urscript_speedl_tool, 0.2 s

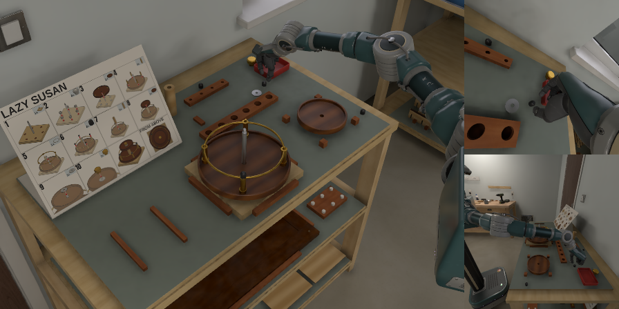R 105 1008 1391, 0 100 0, -46 -1 89, 15, tips 15 26 125, 15 67 126, 6 44 74, -10 40 66, -22 39 59. Base. Camera 1066, 0 70 71, 100 0 0

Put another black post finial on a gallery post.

speedl(in_tool([0.015, -0.008, 0.076, 0.03, -0.04, 0.00]), a=5)
rq_move(216)
set_thumb([0.000, 0.000, 0.000])
set_index([0.000, 0.000, 0.000])
set_middle([0.000, 0.000, 0.000])
set_ring([0.000, 0.000, 0.000])
set_little([0.000, 0.000, 0.000])
set_base([0.000, 0.000, 0.00])
